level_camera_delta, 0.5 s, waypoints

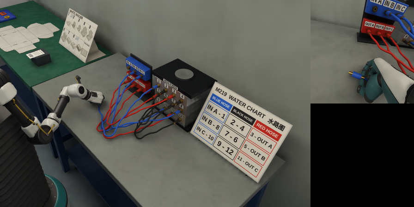R -349 1164 1424, -12 93 36, 95 0 30, 0, tips 18 35 106, 20 56 108, 7 44 66, -10 40 59, -21 40 53. Base. Camera 2010, 1 64 77, 100 -1 0

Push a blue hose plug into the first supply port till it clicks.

R520450510502516500501t501507496i500491496m500501497r500501498l500501498 B500500500
